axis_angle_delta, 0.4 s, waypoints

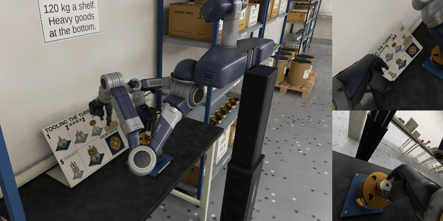R 361 87 192, -1 1 -100, -95 30 1, 21, tips 15 21 125, 15 72 126, 6 43 74, -10 41 66, -21 40 59. L 405 331 341, 0 0 -100, -97 26 0, 24, tips 15 -19 125, 15 -74 125, 6 -43 74, -10 -40 66, -21 -39 60. Base. Camera -391 1029 892, 51 -74 -44, -81 -58 2

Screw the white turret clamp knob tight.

right position: 0.0 0.0 0.0; rotation: -0.01 0.00 -1.00 9.1; gripper: 0.4; thumb: 0.0 0.6 -0.1; index: 0.1 -0.7 -0.1; middle: 0.0 0.0 0.0; ring: 0.0 0.0 0.0; little: 0.0 0.0 -0.1
left position: 0.0 0.0 0.0; thumb: 0.0 0.1 0.0; index: 0.0 0.0 0.0; middle: 0.0 0.0 -0.1; ring: 0.0 0.0 0.0; little: 0.0 0.0 0.0
base: 0.0 0.0 0.0
